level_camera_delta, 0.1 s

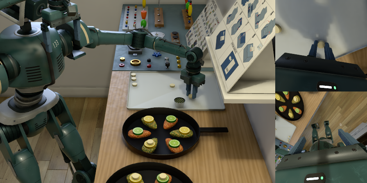R -247 539 1170, 0 100 0, -66 0 -75, 110. L 248 988 1548, 0 100 -1, 68 -1 -73, 24. Base. Camera 1014, 0 53 85, 100 1 0

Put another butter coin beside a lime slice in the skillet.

R500500500 L497480490500500500498 B500500500
